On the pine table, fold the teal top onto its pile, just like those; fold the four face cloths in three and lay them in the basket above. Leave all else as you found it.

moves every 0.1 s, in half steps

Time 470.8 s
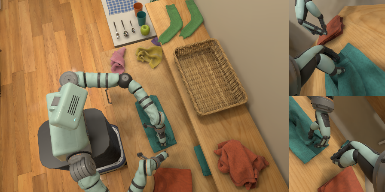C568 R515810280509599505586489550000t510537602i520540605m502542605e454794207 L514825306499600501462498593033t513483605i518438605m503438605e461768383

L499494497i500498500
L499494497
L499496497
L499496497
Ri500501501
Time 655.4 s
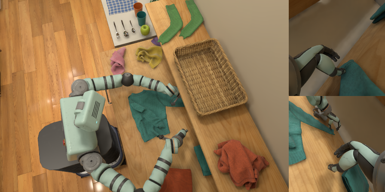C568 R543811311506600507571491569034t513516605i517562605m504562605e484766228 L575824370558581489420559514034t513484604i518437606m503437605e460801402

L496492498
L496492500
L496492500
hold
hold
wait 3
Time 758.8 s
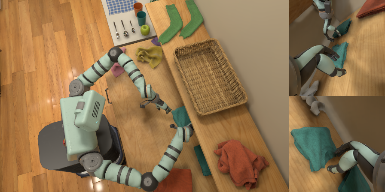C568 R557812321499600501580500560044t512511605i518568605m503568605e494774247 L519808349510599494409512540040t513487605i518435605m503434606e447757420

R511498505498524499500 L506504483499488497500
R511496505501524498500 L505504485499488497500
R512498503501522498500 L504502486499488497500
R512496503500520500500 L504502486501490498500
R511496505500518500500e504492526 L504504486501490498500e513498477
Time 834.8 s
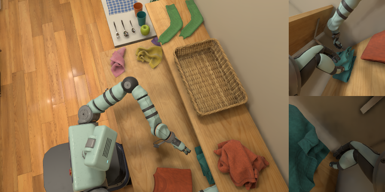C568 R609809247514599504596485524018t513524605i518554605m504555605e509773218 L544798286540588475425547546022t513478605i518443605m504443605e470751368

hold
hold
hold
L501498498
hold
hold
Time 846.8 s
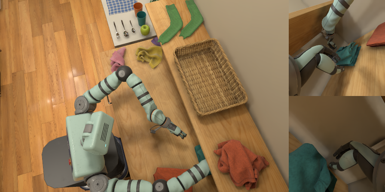C568 R608799282528596509591471529020t513523604i518556605m504556605e508767238 L540798307541588478422547542022t513478605i518443605m504443605e462751385

hold
R482496510
R473498516
R470500517
R468500516
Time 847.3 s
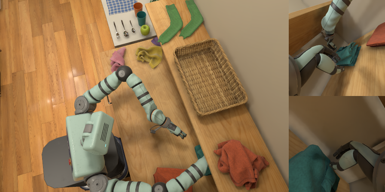C568 R603800286528596509591470529020t513523604i518556605m504556605e507765235 L540798307541588478422547542022t513478605i518443605m504443605e462751385

R469500514
R469504510
R468508507
R472512505
R479514503
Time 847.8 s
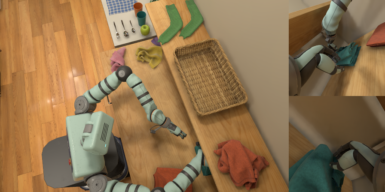C568 R596803288528596509591470529020t513523604i518556605m504556605e505761230 L540798307541588478422547542022t513478605i518443605m504443605e462751385

R487514500
R493514497
R496514494
R499512493
R500508491
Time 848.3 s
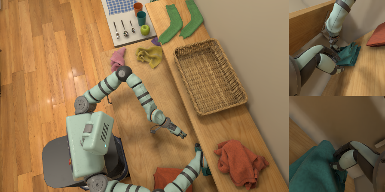C568 R596807286528596509591471529020t513523604i518556605m504556605e505762228 L540798307541588478422547542022t513478605i518443605m504443605e462751385

hold
R496498498
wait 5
R497496501
hold
hold
hold
hold
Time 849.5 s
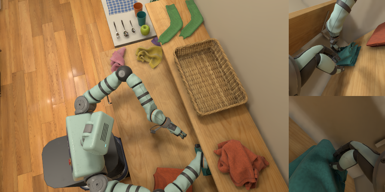C568 R596808286528596509591471529020t513523604i518556605m504556605e505763228 L540798307541588478422547542022t513478605i518443605m504443605e462751385

R498498495
R502498490
R504498486499502502500
R505500485
R505500485499500502500
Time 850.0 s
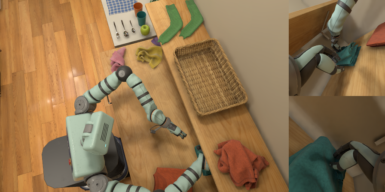C568 R598809283527596508592472528020t513523604i518556605m504556605e506764227 L540798307541588478422547542022t513478605i518443605m504443605e462751385

R506500483
R507498481499500502500
R507498481
R507500481
R507500481499500502500e505512509
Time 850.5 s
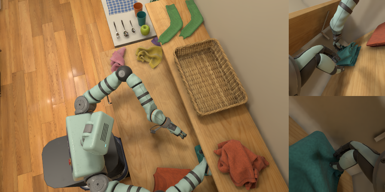C568 R601809277525596508592473528020t513523604i518556605m504556605e506766226 L540798307541588478422547542022t513478605i518443605m504443605e462751385

R507500479e504508511
R507500481e505512509
R508498482
R509500480
R507502481499500502500
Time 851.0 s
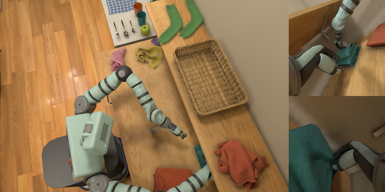C568 R604810272524597508592474528020t513523604i518556605m504556605e506768226 L540798307541588478422547542022t513478605i518443605m504443605e462751385

R506500483
R506500483
R506500483
R505500485
R504500486
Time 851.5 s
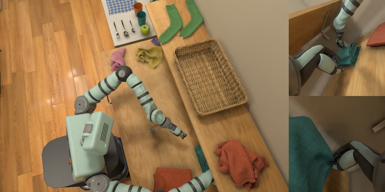C568 R607812267524597508593475529020t513523604i518556605m504556605e507771227 L540798307541588478422547542022t513478605i518443605m504443605e462751385

R503500488
R502498490
hold
R496496498499500502500
hold
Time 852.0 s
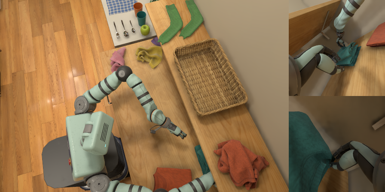C568 R609812265523597508593476529020t513523604i518556605m504556605e508773228 L540798307541588478422547542022t513478605i518443605m504443605e462751385

hold
hold
hold
R492494503
hold
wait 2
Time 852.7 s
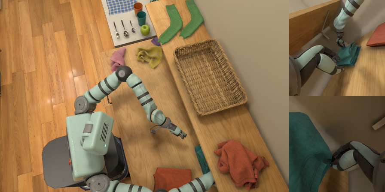C568 R608812265523597507593476529020t513523604i518556605m504556605e508773228 L540798307541588478422547542022t513478605i518443605m504443605e462751385

R499498493t500494500i500506500m500506500
R500498487t500489500i500512500m500511500
R499496488t500484500i500516500m500516500
R499490493t500487500i500512500
R494476499i500507500m500507500
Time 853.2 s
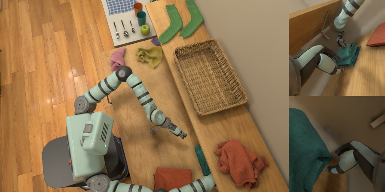C568 R610811262523597508593476529052t513507604i518572605m503572606e508774228 L540798307541588478422547542022t513478605i518443605m504443605e462751385

R489462506
R485458509
R482462510
R481472518
R479484526
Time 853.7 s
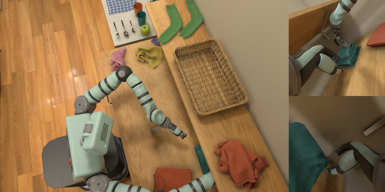C568 R607803266523597507593476529055t513505604i518573605m503573606e507769227 L540798307541588478422547542022t513478605i518443605m504443605e462751385

R477490536
R473492545e500482515
R471490553499500502500e500482524
R469492558
R467496562498500504500
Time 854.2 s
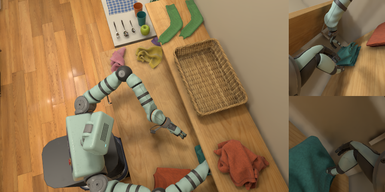C568 R600802279522597507593477529055t513505604i518573605m503573606e506763229 L540798307541588478422547542022t513478605i518443605m504443605e462751385

R470494561
R471494559499500502500
R474496552
R481496531
hold
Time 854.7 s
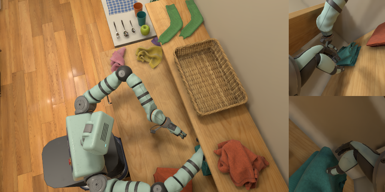C568 R595801292520598506593479529055t513505604i518573605m503573606e506761235 L540798307541588478422547542022t513478605i518443605m504443605e462751385

hold
hold
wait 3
R498498499
hold
hold
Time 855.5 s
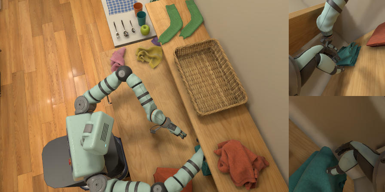C568 R595802291520598506593479529055t513505604i518573605m503573606e506761235 L540798307541588478422547542022t513478605i518443605m504443605e462751385

hold
R493504501497500505500
R490512502496500509500
R489518504498500510500
R489520504498500510500
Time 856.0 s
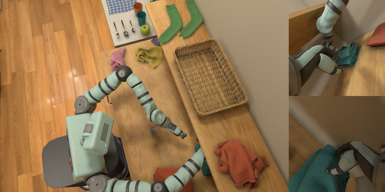C568 R594805292514599505595486529055t513505604i518573605m503573606e506762237 L540798307541588478422547542022t513478605i518443605m504443605e462751385

R490520502497500507500
R493518501497500505500
R495518502
R495518502499500502500
R494516499499500502500
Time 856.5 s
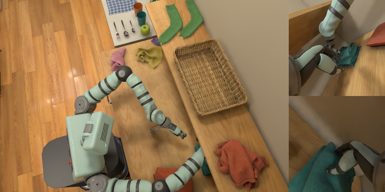C568 R593811292510600503595490529055t513505604i518573605m503573606e507765238 L540798307541588478422547542022t513478605i518443605m504443605e462751385

R494514499499500502500
R496510500499500502500
R497508501
hold
R496504500m500501499
hold
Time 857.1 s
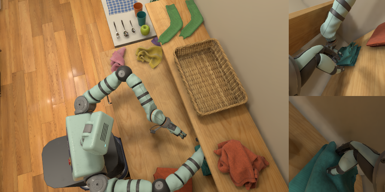C568 R593814292509600502595491529055t512506604i518574605m503574605e508767239 L540798307541588478422547542022t513478605i518443605m504443605e462751385

hold
Rt500498500
Rt500498501m500500501
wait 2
Rt501498500
Rt501501500i500497500m500499500
Rt501510500i500492500m500496500
Rt501519498i500486499m500493499
R496496498t501517498m500493499
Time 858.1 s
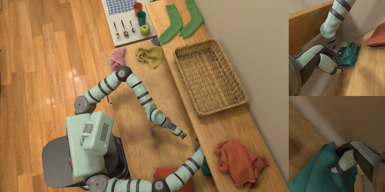C568 R593813292508600502595491529045t512512605i518568605m503570605e508767239 L540798307541588478422547542022t513478605i518443605m504443605e462751385

R496490498501500498500t501511498i500491499m500493499e499496506
R495482497502500496500i500493499m500493500
R493474497502500496500t500501500i500495500
R489472495500500496500t500499500i500497500
R487468494501500494500m500497500
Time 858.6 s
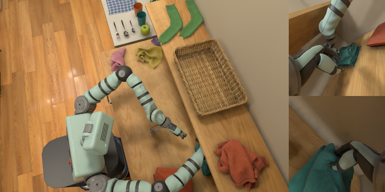C568 R592809292511599503595489529027t513521604i518559605m504562604e507763237 L540798307541588478422547542022t513478605i518443605m504443605e462751385

R485468489503500493500
R483472485504500491500t500498501m500499501
R482474483502500490500
R480476482502500492500t499492501i500509501m500507501
R485482489503500495500t500487500i500514501m500513500
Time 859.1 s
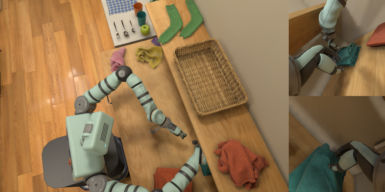C568 R589802288519598506594480529031t513517605i518560605m504561605e504757227 L540798307541588478422547542022t513478605i518443605m504443605e462751385

Rt500488500i500513501m500512500
R496498500i500508500
hold
hold
hold
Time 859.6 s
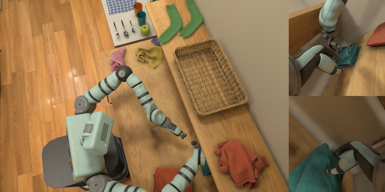C568 R588802287520598506593479529055t513505605i518574606m504573605e503757226 L540798307541588478422547542022t513478605i518443605m504443605e462751385

R496504498497500505500
R495512497497500512500
R495516497496500514500
R494516499494500513500
R494514499495500511500
